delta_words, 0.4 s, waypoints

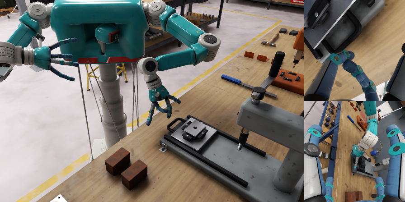R -290 353 755, 89 27 38, 43 -19 -88, 126, tips 0 -73 123, 72 0 123, 0 72 123, -72 0 123. L 62 575 708, 36 88 -32, -66 -1 -75, 126, tips 0 102 103, 9 0 124, 0 -98 106, 13 0 98. Camera 635, 0 58 81, 100 0 0

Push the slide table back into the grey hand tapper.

R away 1 tipaway 0 L right 2 down 16 tipaway 0t500501500i498500499m500499500r501500499
